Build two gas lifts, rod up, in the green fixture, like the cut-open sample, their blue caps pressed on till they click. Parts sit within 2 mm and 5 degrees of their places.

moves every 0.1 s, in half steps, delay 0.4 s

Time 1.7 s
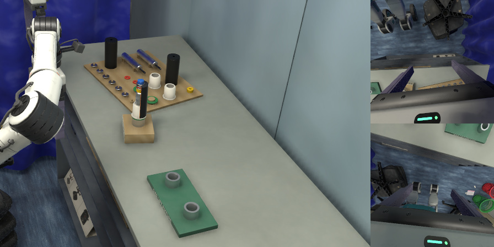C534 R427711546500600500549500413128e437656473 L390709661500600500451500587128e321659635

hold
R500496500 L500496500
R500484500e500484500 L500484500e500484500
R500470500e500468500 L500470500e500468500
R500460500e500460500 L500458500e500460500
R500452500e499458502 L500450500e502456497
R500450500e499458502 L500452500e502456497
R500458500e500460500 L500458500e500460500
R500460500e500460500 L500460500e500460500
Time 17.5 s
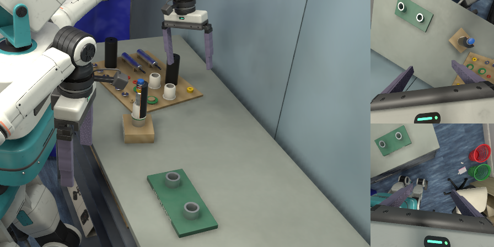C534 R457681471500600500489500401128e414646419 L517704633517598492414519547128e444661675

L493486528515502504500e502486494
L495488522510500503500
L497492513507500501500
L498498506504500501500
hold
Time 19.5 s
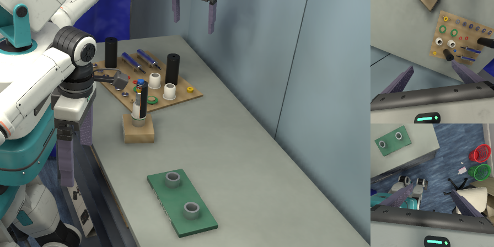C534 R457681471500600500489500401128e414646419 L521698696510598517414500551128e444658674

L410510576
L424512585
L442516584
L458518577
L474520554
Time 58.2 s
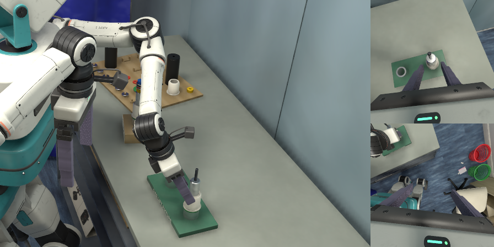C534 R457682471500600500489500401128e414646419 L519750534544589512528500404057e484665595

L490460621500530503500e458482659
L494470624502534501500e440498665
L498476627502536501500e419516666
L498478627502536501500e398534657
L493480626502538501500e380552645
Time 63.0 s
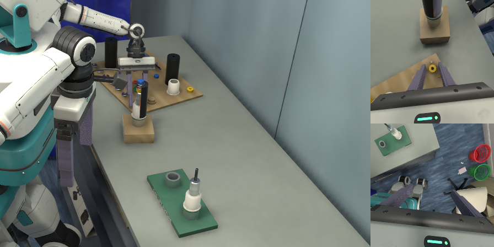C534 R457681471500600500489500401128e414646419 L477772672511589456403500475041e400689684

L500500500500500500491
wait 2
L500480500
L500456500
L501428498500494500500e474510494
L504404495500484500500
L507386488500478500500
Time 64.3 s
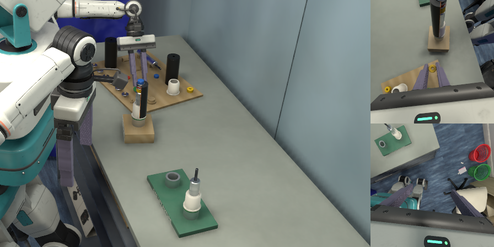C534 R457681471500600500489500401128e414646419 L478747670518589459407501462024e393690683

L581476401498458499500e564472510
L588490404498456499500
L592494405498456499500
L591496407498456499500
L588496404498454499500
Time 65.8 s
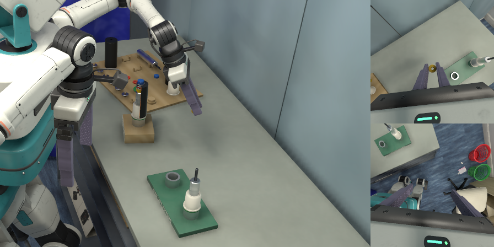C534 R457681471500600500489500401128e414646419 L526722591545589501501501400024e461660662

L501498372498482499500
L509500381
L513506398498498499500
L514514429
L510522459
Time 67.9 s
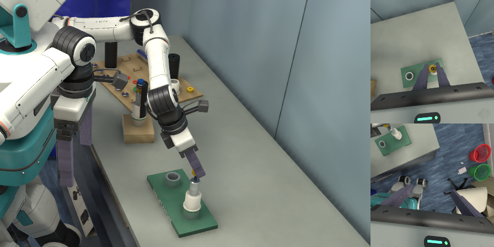C534 R457681471500600500489500401128e414646419 L527735536543589514531500405024e484662599

hold
L500500500500500500514
hold
hold
hold
hold
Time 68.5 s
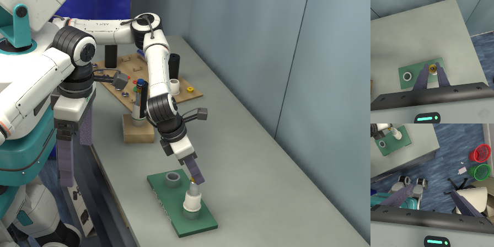C534 R457681471500600500489500401128e414646419 L527738536543589514531500405024e485663599

hold
L500482500
L497460503
L493440518500504500500
L487430538500508500500
L478436572500510500500
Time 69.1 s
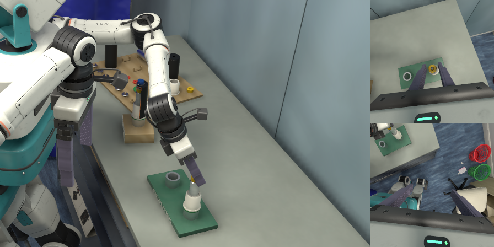C534 R457682471500600500489500401128e414646419 L527737536543589514531500405038e484663599

L469454598500514500500
L469470614500516500500e471478631
L470482620502516501500e460486632
L471488621502518501500
L473492622502520501500
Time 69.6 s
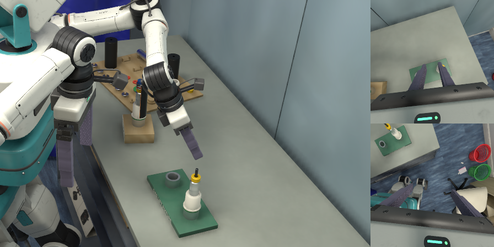C534 R457682471500600500489500401128e414646419 L523722548545589511524500403038e483655611

L475494624502520501500
L475494624502522501500
L471494621502524501500
L467494620502522501503
L463494619502522501500
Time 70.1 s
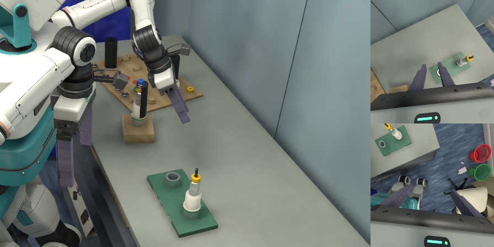C534 R457682471500600500489500401128e414646419 L515717584546589501504499400038e465656656

L458494615502524501500
L452492613502524501500
L445490612502524501500
L439488610502524501500e386570508
L436488608502524501500e400568496
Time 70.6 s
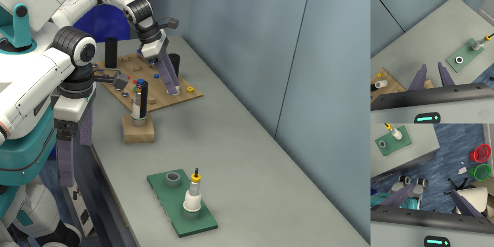C534 R457681471500600500489500401128e414646419 L505715617545589491481499402039e430672682

L436490605502524501500e418558487
L433490605503522503500e436546484
L432490607503522503500e449538484
L434494606502522501500e452512487
L438510605500520503500e438482488
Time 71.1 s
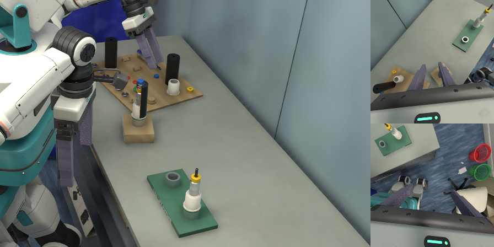C534 R457681471500600500489500401128e414647419 L490712644543589481461499408041e404687685

L444530601503518503500e438460488
L458562584503518503500e449472487
L470594563502516501500
L480614543503514500500
L487620528503512500500e482520488
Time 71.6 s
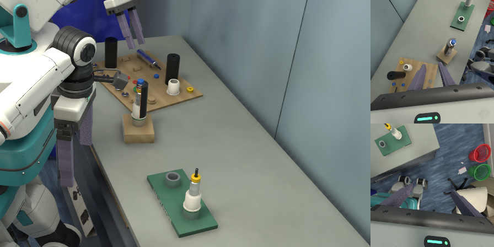C534 R457682471500600500489500401128e414647419 L472712673538589473442499418041e386693680

L492624517502508501500e490524490
L495622509e493520492
L496610505e493518492
L497590503e499520494
L500564503
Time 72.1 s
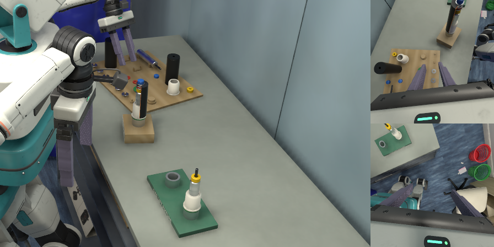C534 R457681471500600500489500401128e414646419 L465744687533589468431499428041e376694676

L502540501
L500520500
L500510500
hold
L500500500
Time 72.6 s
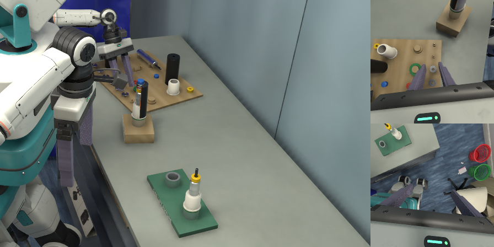C534 R457681471500600500489500401128e414646419 L465766687533589468431500428041e376698675

hold
hold
L497510500
L497520500
L500520500
L503514500
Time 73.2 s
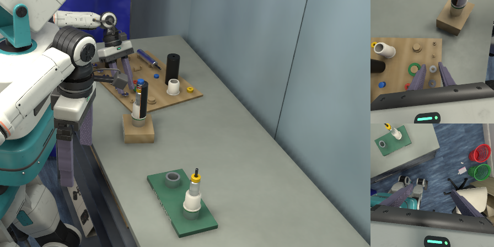C534 R457681471500600500489500401128e414646419 L465767687533589469431500428041e376698675

hold
hold
L500500500500500500477
hold
hold
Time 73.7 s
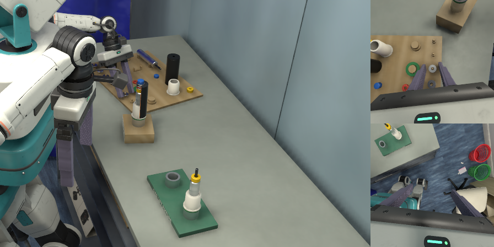C534 R457681471500600500489500401128e414646419 L465772687533589469431500428041e376699675

hold
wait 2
L500488500500500500492e497504497
L500476500
L500462500500498500500
L500446500500496500500
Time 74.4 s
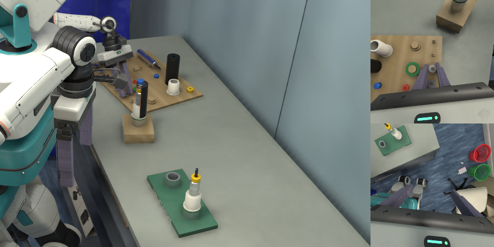C534 R457681471500600500489500401128e414646419 L465772687533589469431500428025e376699675

L503420497500492500500e488486498
L505396491500490500500e487486497
L511384480500486500500e496482502
L519384467497482500500e499480504
L534398445497480500500e514480511
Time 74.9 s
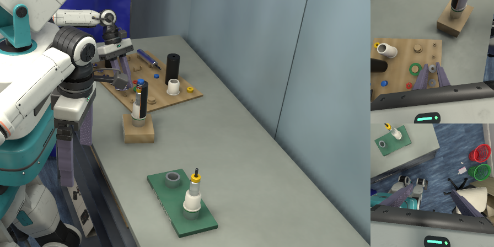C534 R457681471500600500489500401128e414646419 L465763688533589470432500426025e375697675

L548418425498480499500e524484515
L565448411500478500500e535484521
L575476404498478499500e557480525
L584490403498476499500e571476530
L588494407498474499500e587470529
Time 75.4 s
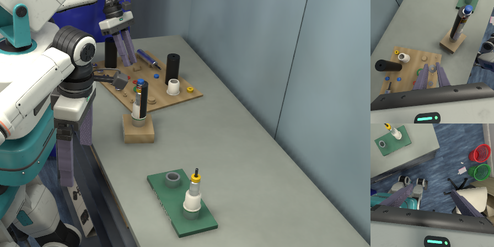C534 R457681471500600500489500401128e414646419 L469733680538589475444500417025e374692676

L589496410498474499500e602466526
L589496410497474497500e618464516
L585498404498472499500
L581494401498472499500
L572496396498474499500
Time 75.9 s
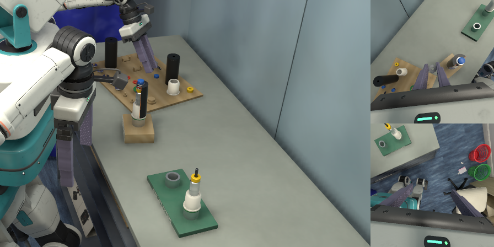C534 R457681471500600500489500401128e414646419 L490726654542590485464501407025e392685683

L561496393498474499500
L548496387498474499500
L535494381498474499500e629466427
L523494377500476500500e623462409
L514494375500478500500
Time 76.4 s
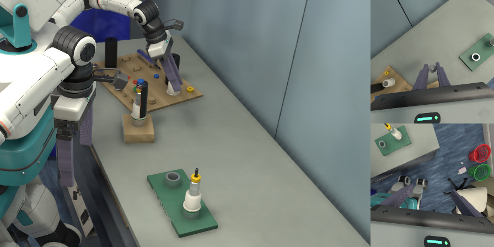C534 R457681471500600500489500401128e414646419 L513724627544589495489500401025e429675682

L505494373498478499500
L500494373498480499500
L500496373498482499500
L501496372500486500500e555482369
L505496373500490500500e539482369
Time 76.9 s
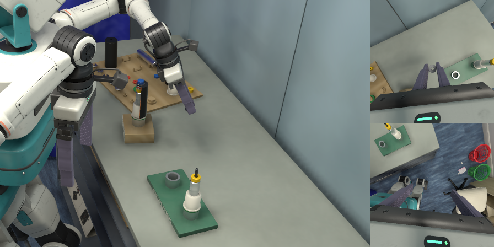C534 R457681471500600500489500401128e414646419 L522723594544589506513501401025e465666660

L511498375498492499500
L518502386
L523506402
L519516433
L513524462
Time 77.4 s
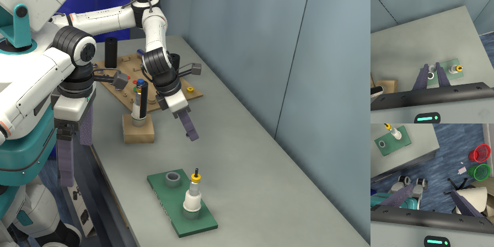C534 R457681471500600500489500401128e414646419 L523722555543589514530501405025e484661617

L507524485
L503520497
L502512501
hold
hold
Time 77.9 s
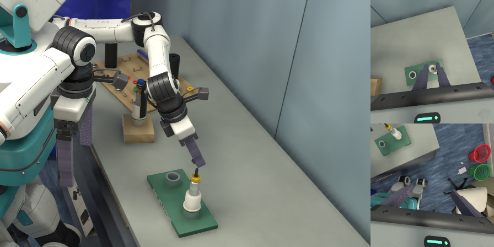C534 R457681471500600500489500401128e414646419 L527725536543589514531500405025e485663601

hold
L500504500
L501508498
L501514498
L500518500
L500524500
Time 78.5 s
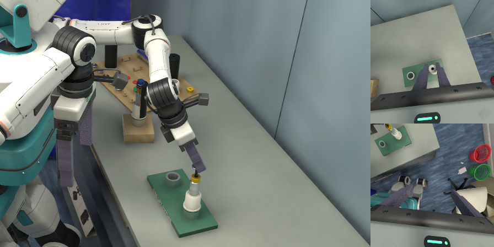C534 R457681471500600500489500401128e414646419 L527728536543589514530500405025e485665601

L502526501
L500522500
L500516500
L500510500
hold
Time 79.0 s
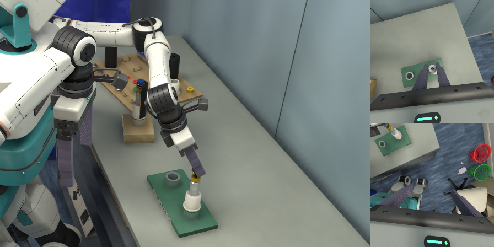C534 R457681471500600500489500401128e414646419 L527733536543589514531500405025e485668600

hold
hold
L500500500
hold
hold
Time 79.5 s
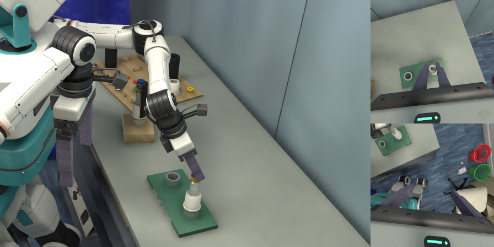C534 R457682471500600500489500401128e414646419 L527736536543589514531500405025e486669600

hold
L500500500500500500515
hold
hold
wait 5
L500482500
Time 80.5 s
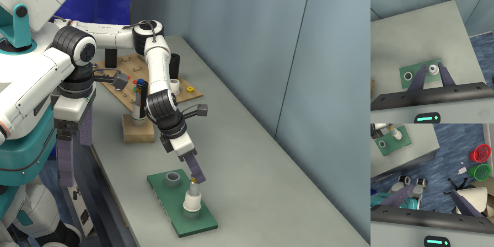C534 R457681471500600500489500401128e414646419 L527736536543589514530500405040e486669600

L500462503
L496446520500502500500
L492442542500506500500
L488460578500510500500
L486484607500514500500
L490504623500516500500
L496516626502518501500
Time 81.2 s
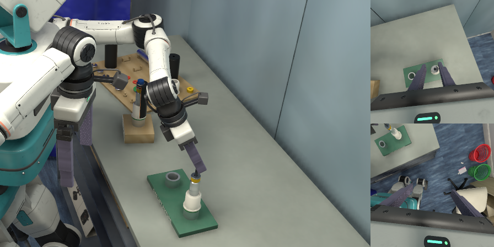C534 R457682471500600500489500401128e414646419 L527726539544589513529500404040e485665602

L499524625502518501500
L503528623502520501500
L504530625502522501500e423522620
L504528625502522501500e412520609
L501528622502522501500e404528600
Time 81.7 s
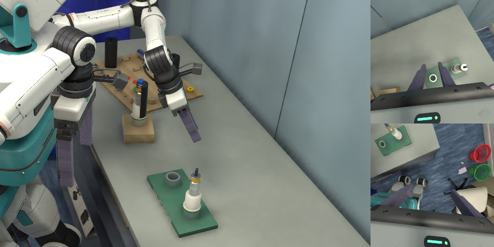C534 R457681471500600500489500401128e414646419 L524725569546589506514500401040e480664635

L497528624500524500500e395526585
L492528625500524500500
L485528624502524501500
L476524622502524501500
L467522620500526500500
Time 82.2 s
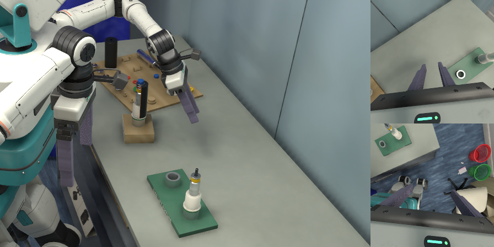C534 R457681471500600500489500401128e414646419 L525734607545589495490500400040e451672672

L457520617501526498500
L448518615503524500500
L439518610502524501500
L433518608502524501500
L430518605503522500500e420512494
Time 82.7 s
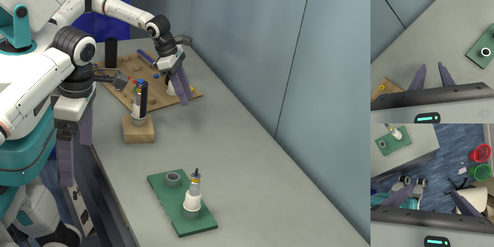C534 R457681471500600500489500401128e414647419 L517740641543589484467499406040e420678684

L427518603502520501500e434514493
L425520602502520501500e444514490
L422524602502518501500
L428530601500516500500
L432536602502514501500
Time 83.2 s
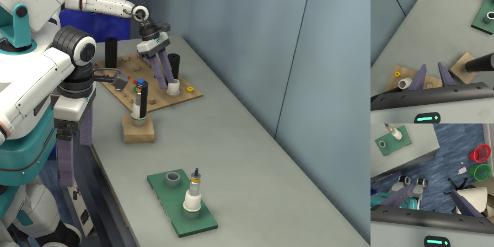C534 R457681471500600500489500401128e414646419 L500745668539589477449500414040e400680685

L441544604502510501500e503510500
L447552601502506501500e516514503
L461554587
L474552567
L487546538
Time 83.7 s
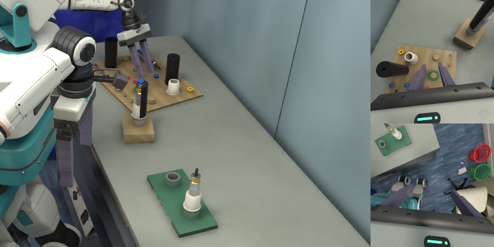C534 R457682471500600500489500401128e414646419 L479754700535589470437499423040e390684683

L496536515
L500522503
L500510500
L500504500
hold
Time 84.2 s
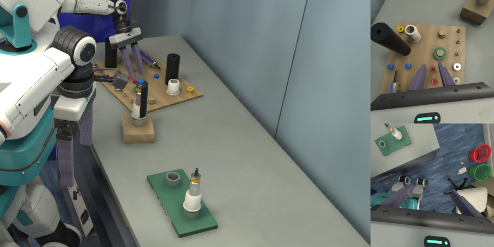C534 R457681471500600500489500401128e414646419 L472767714535589470436499424040e398685684

hold
hold
L498508499
L498518499
L500518500
L500512500
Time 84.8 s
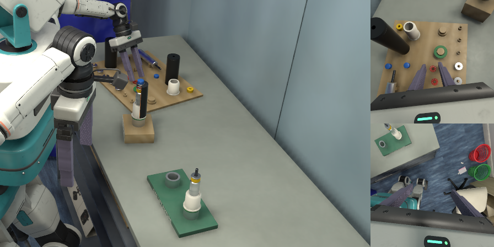C534 R457681471500600500489500401128e414646419 L472769714535589471436500423040e398686684

L500506500
hold
hold
L500500500500500500475
hold
